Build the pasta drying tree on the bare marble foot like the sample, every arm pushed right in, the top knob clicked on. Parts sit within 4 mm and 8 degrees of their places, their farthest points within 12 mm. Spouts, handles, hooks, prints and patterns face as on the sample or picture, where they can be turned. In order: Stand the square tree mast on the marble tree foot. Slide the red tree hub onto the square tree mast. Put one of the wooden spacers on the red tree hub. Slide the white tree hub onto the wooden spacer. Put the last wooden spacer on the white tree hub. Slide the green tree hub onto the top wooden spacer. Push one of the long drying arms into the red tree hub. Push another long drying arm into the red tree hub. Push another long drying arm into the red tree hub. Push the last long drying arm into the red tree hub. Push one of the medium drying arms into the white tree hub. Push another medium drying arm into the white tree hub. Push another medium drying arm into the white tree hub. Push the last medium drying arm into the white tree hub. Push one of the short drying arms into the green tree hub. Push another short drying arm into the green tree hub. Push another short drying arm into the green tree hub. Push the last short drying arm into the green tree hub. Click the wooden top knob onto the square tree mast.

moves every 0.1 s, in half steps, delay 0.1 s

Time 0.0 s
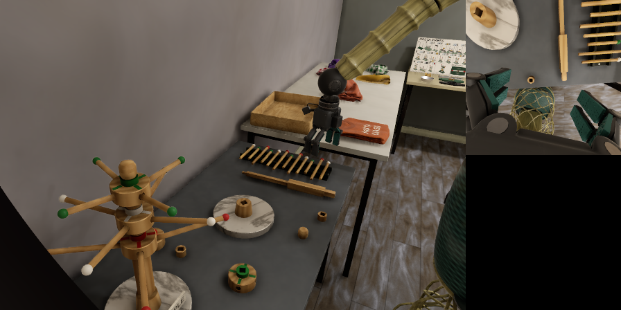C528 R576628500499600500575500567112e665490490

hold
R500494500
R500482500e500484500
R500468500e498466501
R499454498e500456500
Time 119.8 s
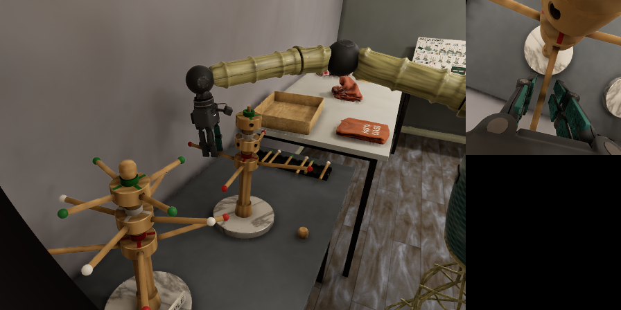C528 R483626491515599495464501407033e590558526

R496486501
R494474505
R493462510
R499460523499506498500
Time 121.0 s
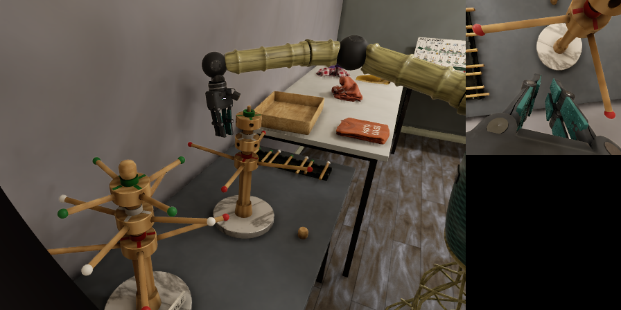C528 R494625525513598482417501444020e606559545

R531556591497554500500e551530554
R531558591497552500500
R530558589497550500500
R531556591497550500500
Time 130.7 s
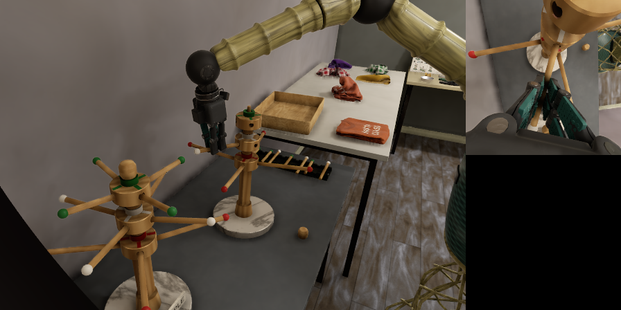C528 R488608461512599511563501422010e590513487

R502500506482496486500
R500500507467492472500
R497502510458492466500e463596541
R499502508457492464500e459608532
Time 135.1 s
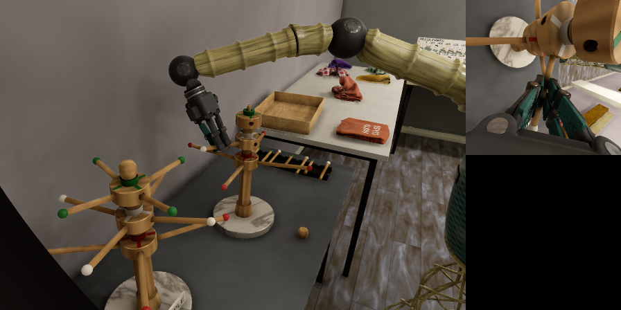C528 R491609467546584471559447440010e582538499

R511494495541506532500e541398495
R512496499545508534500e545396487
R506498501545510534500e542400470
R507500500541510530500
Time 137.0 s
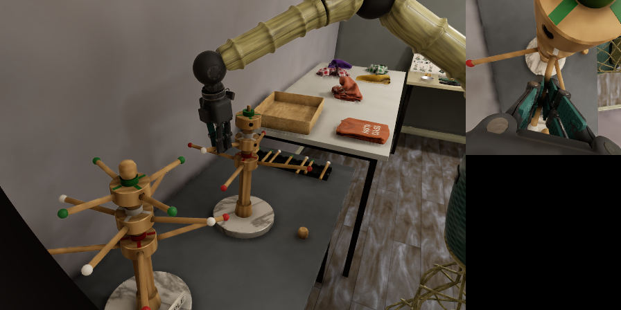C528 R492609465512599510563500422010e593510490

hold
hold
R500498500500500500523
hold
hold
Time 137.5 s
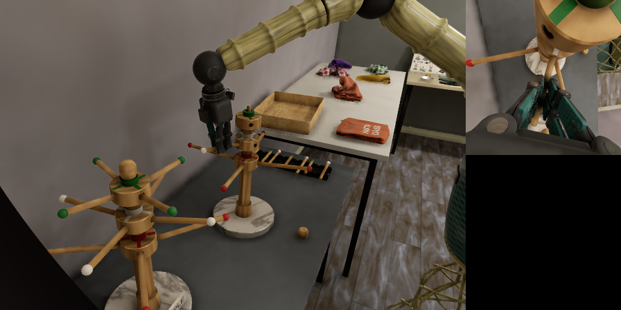C528 R492609465512599510563500422010e593510490

hold
hold
hold
R500496500
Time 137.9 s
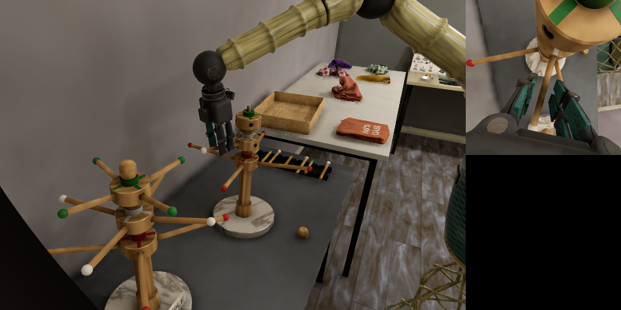C528 R491608465512599510563500422033e593510490

R500486500
R498472504500492500500
R494460512500482500500
R488458531500466500500e508498521
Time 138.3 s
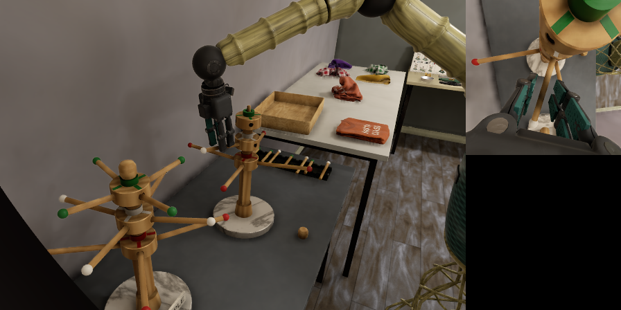C528 R491604466512599511566500425033e594509490

R481464553500448500500e509506536
R480474578502434499487e511512549
R485484595502424499500e517514562
R496498604502418499500e527512574
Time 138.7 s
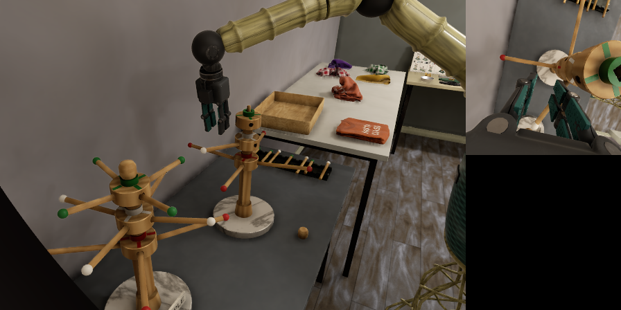C528 R487597479507598516591500459030e596509497

R508514610503416500500e538510586
R520526609503416500500e549512595
R532534605503416500500e557514602
R540542600503418500500e565520604
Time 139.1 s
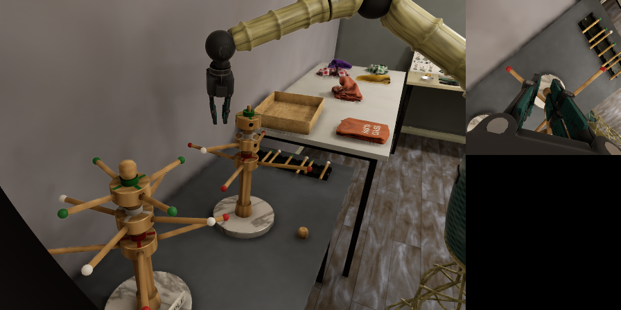C528 R490601503496598519598500521020e604512516

R545548593501420502500e571528604
R548554591501422502500e572536603
R550556587502424503500e575542601
R554558582502424503500e578548594
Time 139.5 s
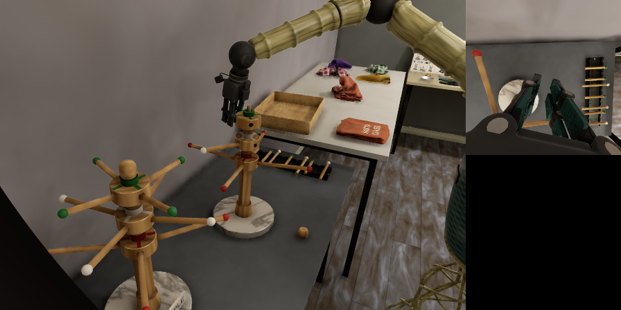C528 R500612524484598514568500573020e619518539

R557562579501426502500e579558589
R557564579500428503500e581564585
R558566577501430504500e579570579
R559566575501432504500e578572570
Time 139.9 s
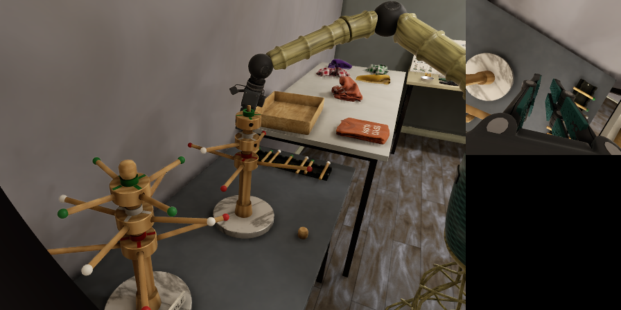C528 R512626542476597504519500598020e636530559

R558566574500434503500e572572559
R559568571500436503500e569572551
R559570568498438504500e564574545
R559570568498440504500e560576538
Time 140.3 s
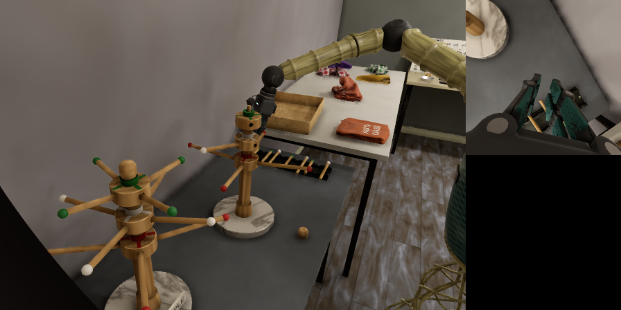C528 R526641558475596492470500595020e652546572

R559570568500442503500e551570530
R560574565500442503500e544564523
R560576565498444504500e536564519
R556572563498448504500e532558514
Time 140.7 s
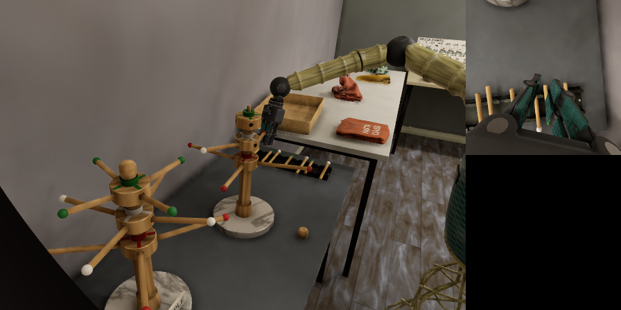C528 R539657573479596480432500573020e664562579

R553568556498454501500e519550509
R539554541498466501500e511536505
R524538527500478500500e508524501
R512520513500488500500
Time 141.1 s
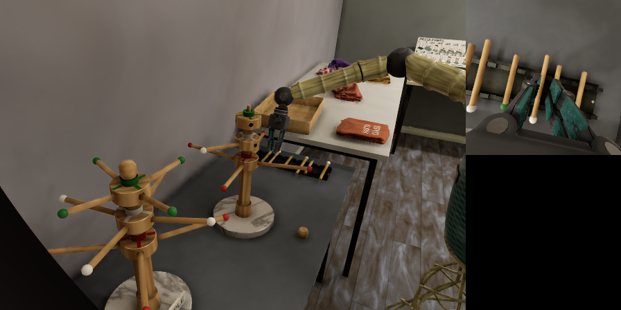C528 R549671584485595473413500549020e669573581

R505508504
hold
hold
hold
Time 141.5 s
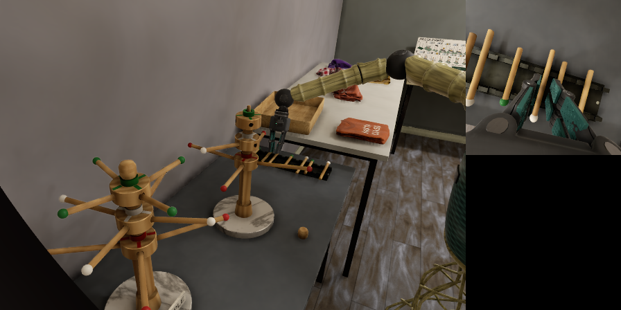C528 R550673586486595472411500546020e669575581

R499498498
hold
R499498498
hold
R499498498
R499498498
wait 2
R499508498
R502518499
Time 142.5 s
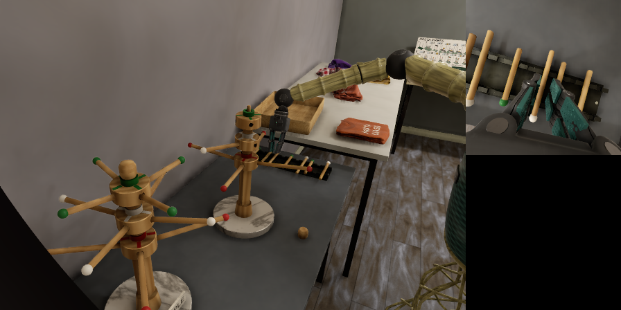C528 R550673586486595472411500546020e668575581

R502530499
R500534500
R499530498
R500520500503500500500
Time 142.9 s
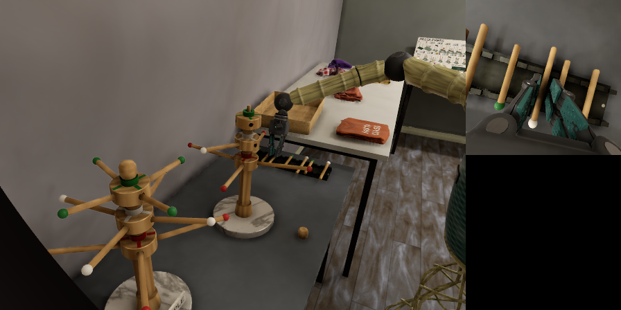C528 R550679585486595472411500546020e667577581

R502508499
hold
R499498498
R497498500500500500480
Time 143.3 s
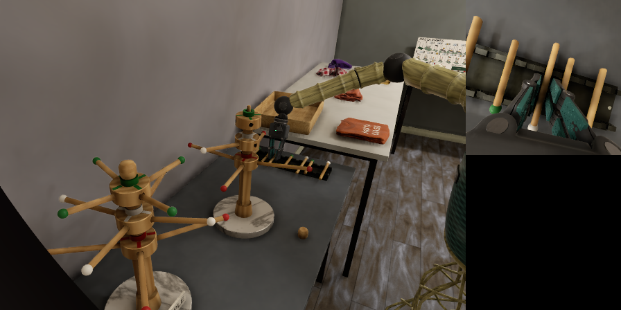C528 R550682585486595473411500546020e666578581

hold
hold
hold
hold
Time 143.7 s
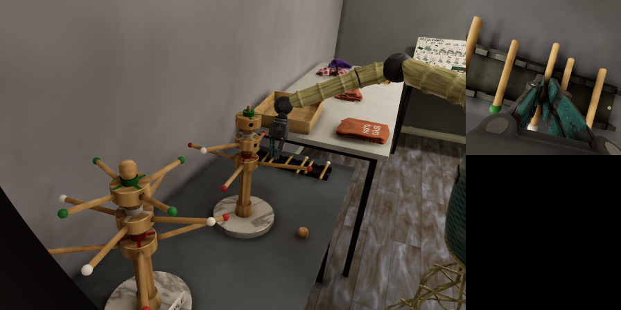C528 R550681585486595473411500546010e666578581

hold
R499490498
R498480497
R491464487e503488500
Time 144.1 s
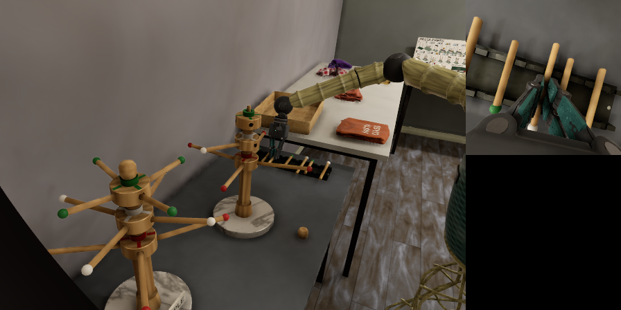C528 R550681585486595473411500546010e666578581

R481450477e492482499
R466440460502500499500e476474495
R452434444503498498500e463470490
R441432432503492498500
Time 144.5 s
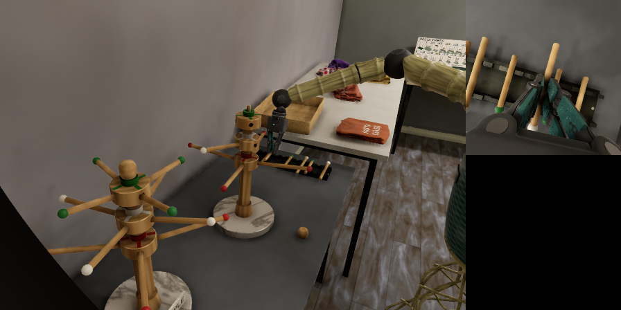C528 R545671581486595474411500546010e665573581

R437434430503486498500
R435436426503476498500
R435436424504466499500e429470470
R437436422506458498500e427478467
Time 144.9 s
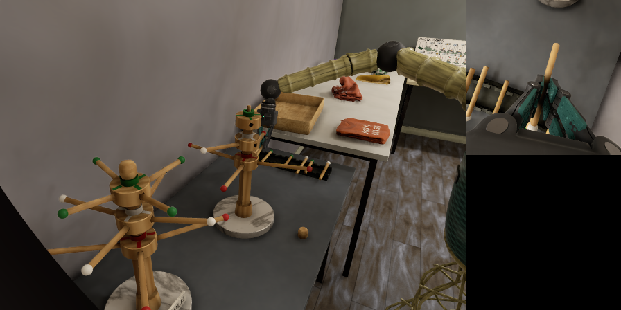C528 R532656566490596475407500536010e652565576

R439434423506454498500e423476462
R441434422504450499500e425472458
R441434422506450501500e428474456
R443434425506454501500e432472453
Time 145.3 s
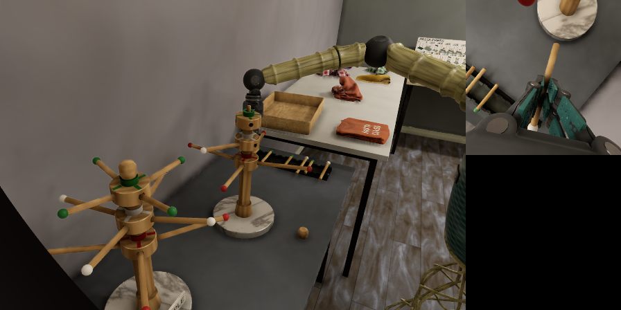C528 R518642549500597477400500502010e636560568

R445432424504456502500e429470450
R444432422503458500500e431474446
R443432421503462500500e433474442
R443432421504464502500e434474439
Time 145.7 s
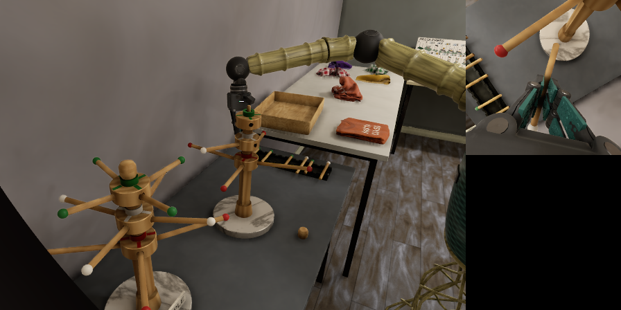C528 R506627532506598481405500469010e621554557

R445434424504466502500e438476438
R451440429503470500500e443478438
R457450437501476502500e453480445
R469464453501482502500e469488461
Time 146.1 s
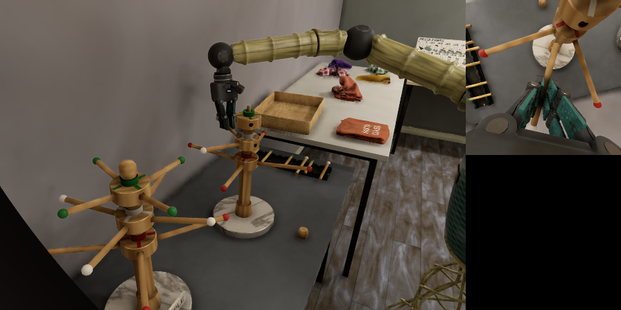C528 R494613515510599486416501445010e607548543

R482476471501488502500
R493490487
hold
hold
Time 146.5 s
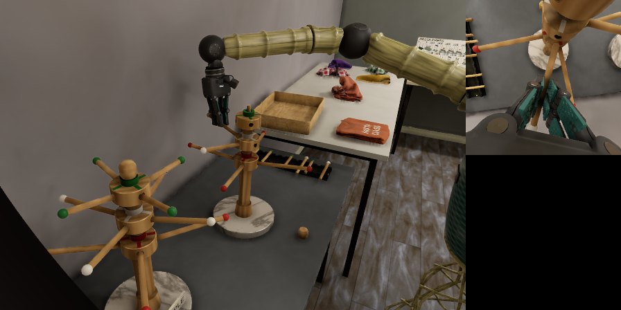C528 R489607508510599488422500438010e602546537

R500498500
hold
R500500497
R504500495
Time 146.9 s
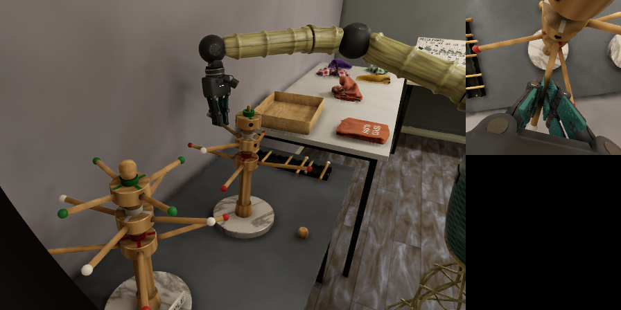C528 R489607508510599488422500438010e602546537

R507500493
R510500490
R511502487
R508502484
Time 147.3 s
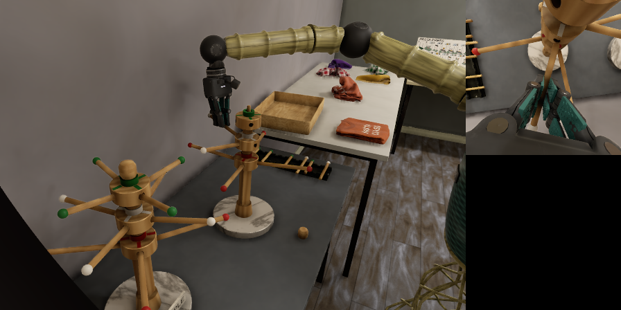C528 R491607507510599488422500438010e603545537

R505500486
R502500489
R503500490493498510500
R505498494477494529500e555526566
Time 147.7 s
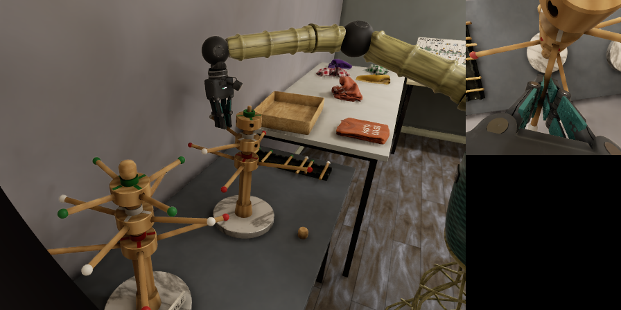C528 R492608504510599488422500438010e603545538

R508498501464492543500e580546593
R510498503460490546500
R509500499460490546500
R506502495460490546500e582588576
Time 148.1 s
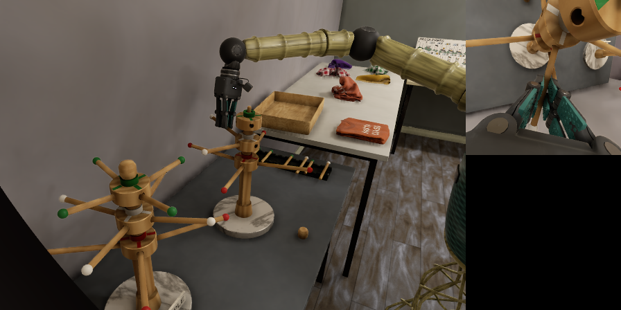C528 R493608504485593467430466437010e618552554

R505500496477494526500e544556540
R502500496508502487500
R496498488532508459500
R495494484543510450500e412422416
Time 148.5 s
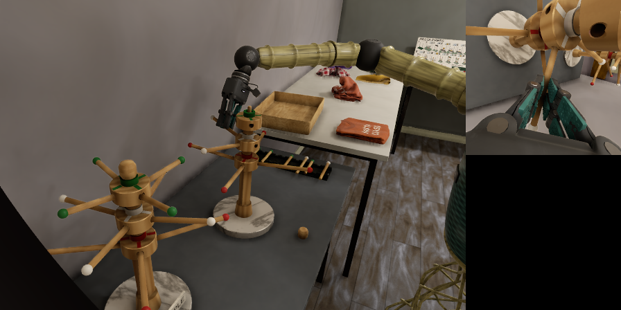C528 R494609504473585454439448441010e625560561

R499494488544510448500
R500496490541510448500
R499498488540512449500
R498498487541510448500e405480376
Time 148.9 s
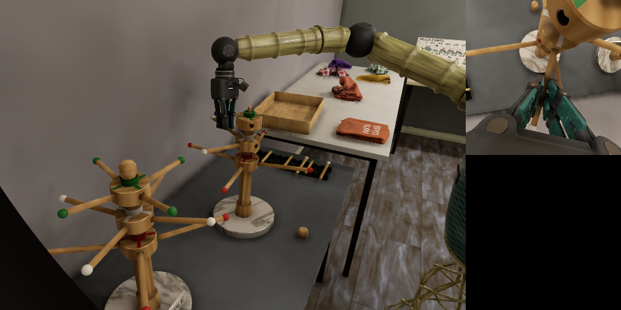C528 R494608502505599484423493436010e607545542

R499498488523506471500e447498430
R504498495493500510500e519502526
R511498502468496541500
R513496501457492550500
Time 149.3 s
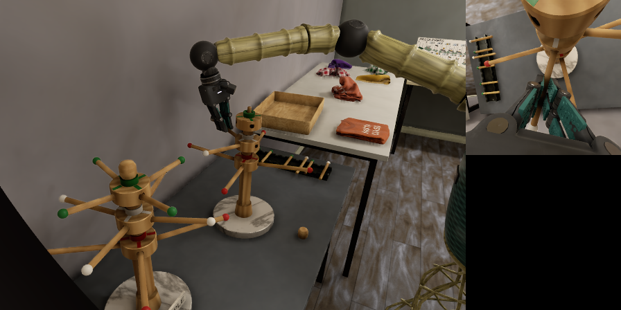C528 R493608501522598498422516440010e598543530

R509498496455488550500e599550616
R508500494456490549500e593570605
R510500500455490550500
R510500500456490552500
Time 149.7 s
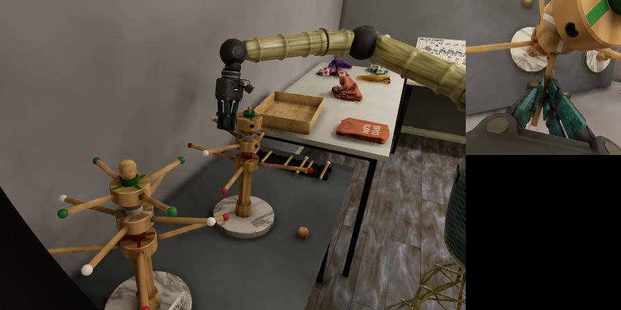C528 R495608501487594469430469436010e618551554

R508500497
R503500493506502488500
R496498488531506461500e433434442
R498494487538508453500e421424424
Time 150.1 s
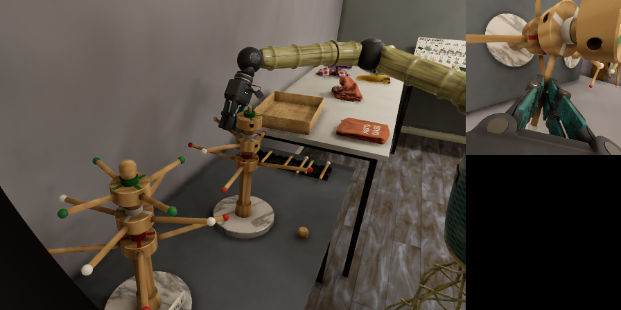C528 R496609502472584454439448441010e627560562

R500494490539510452500e418430414
R500498490538512453500e412446406
R499500488529508462500e430466420
R500500490516504481500e465486459
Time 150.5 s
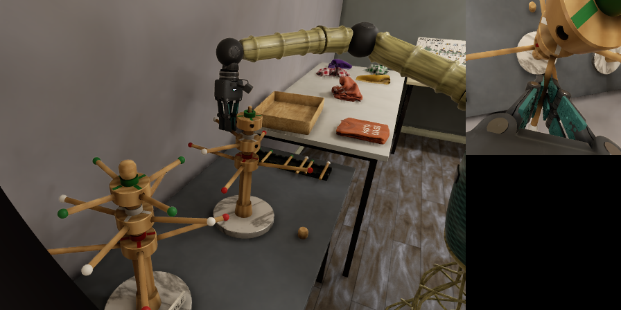C528 R496609500502598481424489436010e610546545

R500500497e492498489
R500500500
R497502500
R497502500
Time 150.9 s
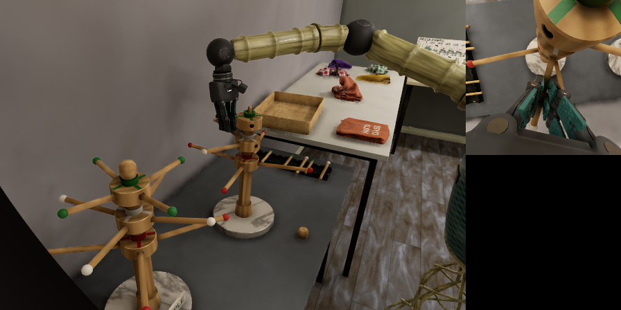C528 R495608500510599488422500437010e605544539

R498500501
hold
hold
hold
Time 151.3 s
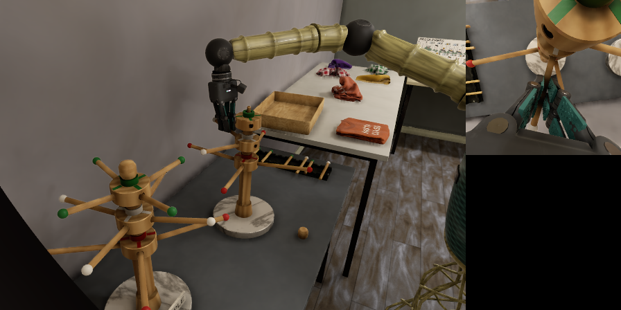C528 R495609500510599488422500437010e605544539

R500500500500500500523
hold
hold
hold
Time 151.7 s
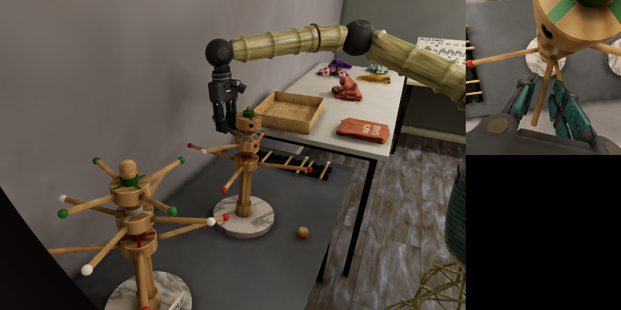C528 R495609500510599488422500437034e605544539

hold
R500490500
R500480500500502500500
R507466503500508500500
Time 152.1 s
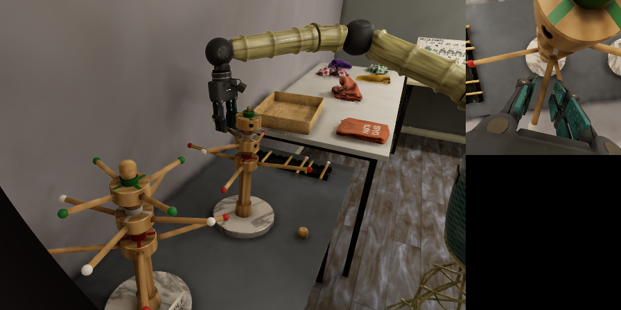C528 R495607500510599488422500437033e605544539

R519456509500518500500
R538456522500532500500e543472533
R556462536499544498487e564474550
R570480553497554500500e584478565
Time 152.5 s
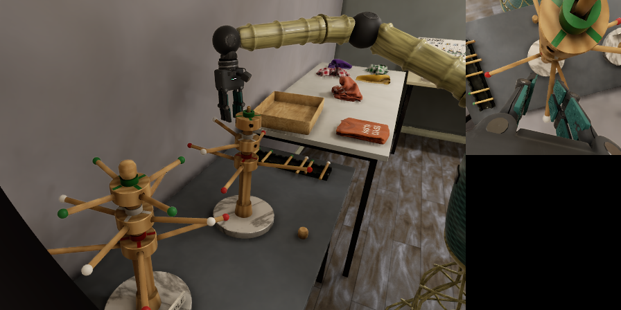C528 R501599503507599486412500453033e610538542

R581500565496560498500e599484572
R586518571496560498500e603494571
R583534573496556498500e602504567
R578548570496552498500e598512560
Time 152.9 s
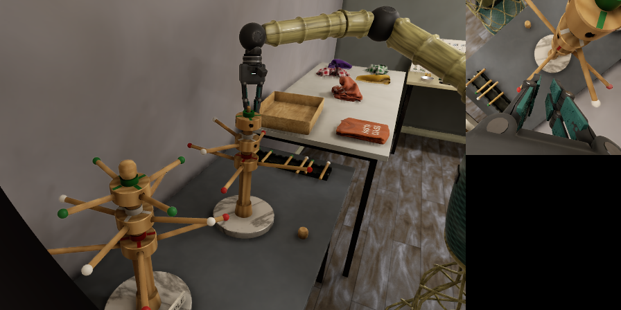C528 R518600518501598482400500495020e631534557

R574556568494548499500e593518554
R572562566496544501500e592522549
R570566563496538501500e586528544
R566570561496530501500e580534539
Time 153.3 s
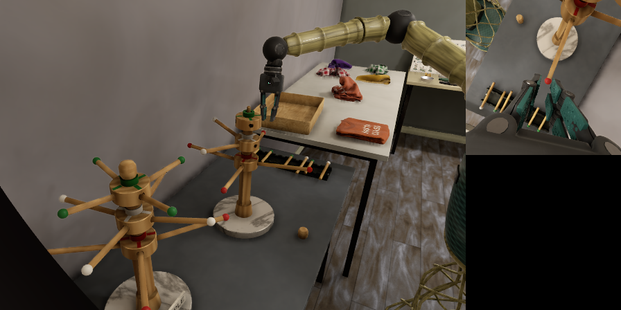C528 R535613533493598479405500530020e652538570

R566574561497524500500e576536534
R567576558497516500500e574542531
R565580556497510502500e572544527
R564582555497504502500e566546524
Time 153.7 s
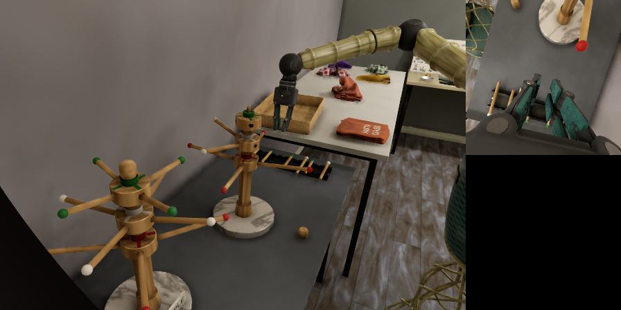C528 R549630546489597478411500545020e669546577

R565582552497500502500e564546520
R562582549e559544517
R562584549498500501500e557544513
R561584547496500501500e554542510
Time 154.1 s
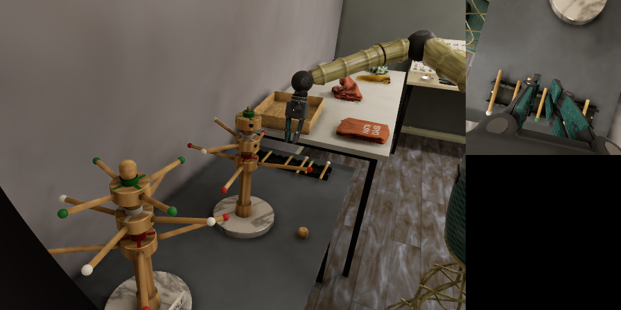C528 R563648558487596476411500546020e684556582

R560586545e553542509
R555580539498500501500
R547570530498500501500
R532550521498500501500
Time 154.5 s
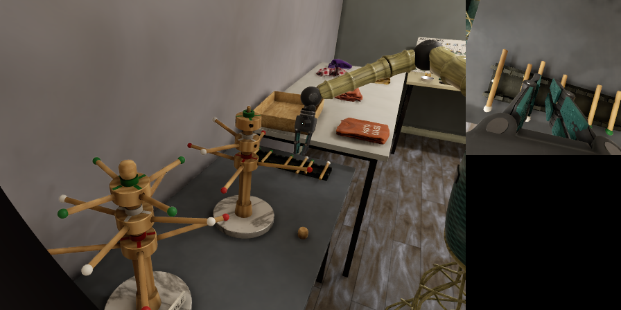C528 R576667567486595473411500546020e695566584

R519532513
R507514507
R503504500
hold
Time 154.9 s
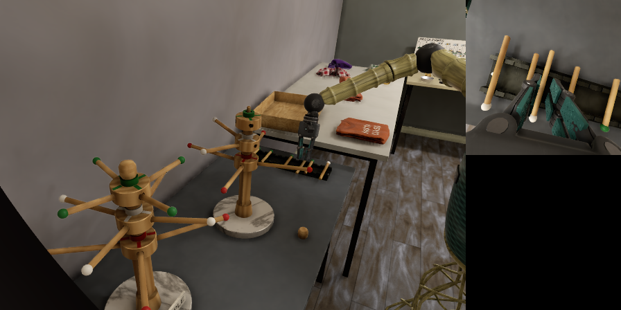C528 R580673570486595473411500546020e698569584

hold
R499504498
R499510498
R500520500
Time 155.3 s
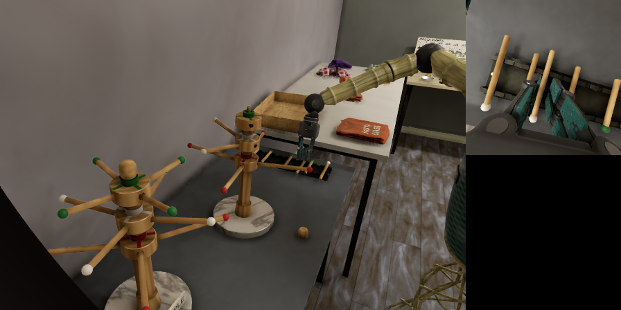C528 R580674570486595473411500546020e698569584

R502526499
R502528499
R499524498e498518501
R499518498e498516501
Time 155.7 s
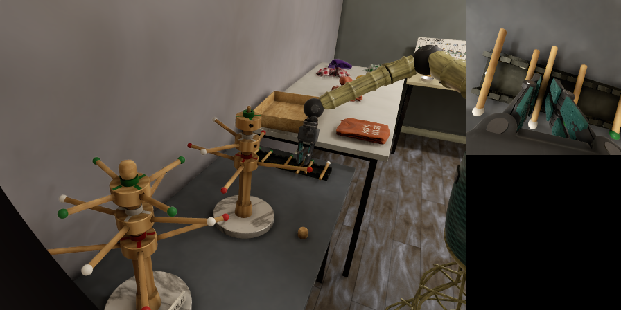C528 R580679570486595473411500546020e696570585

R502512499e500502500
hold
R499500498500502500500
hold
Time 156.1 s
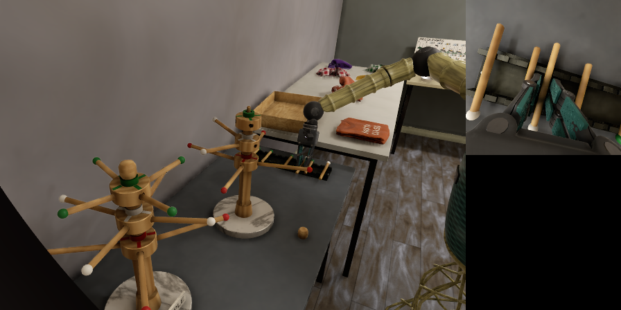C528 R580682570486595473411500546020e696572585

hold
R500500500500500500480
hold
hold
